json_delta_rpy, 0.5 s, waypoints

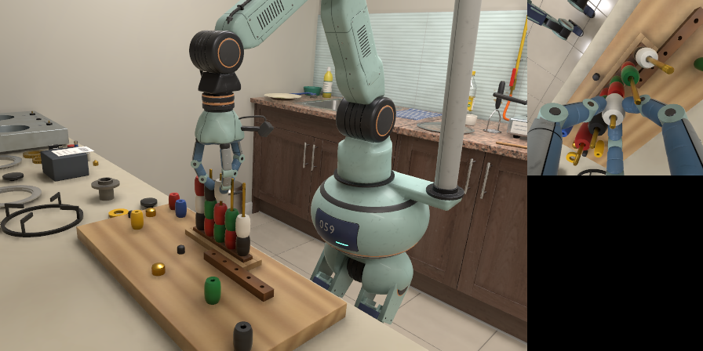R 449 1 176, -5 -1 -100, 99 14 -5, 22, tips 0 -20 146, 16 9 146, -16 9 146. Base. Camera 908 625 450, -64 -70 -31, -74 67 4

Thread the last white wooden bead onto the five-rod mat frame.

{"arm": {"position": {"x": 0.0, "y": 0.0, "z": 12.4}, "rotation": {"roll": 0.0, "pitch": -0.1, "yaw": 0.0}, "grip": 0.06, "thumb": {"thumb_x": 0.0, "thumb_y": 0.9, "thumb_z": -0.5}, "index": {"index_x": -0.9, "index_y": -0.6, "index_z": -0.5}, "middle": {"middle_x": 1.0, "middle_y": -0.5, "middle_z": -0.5}}, "base": {"forward": -0.1, "left": 0.0, "turn_left": 0.0}}
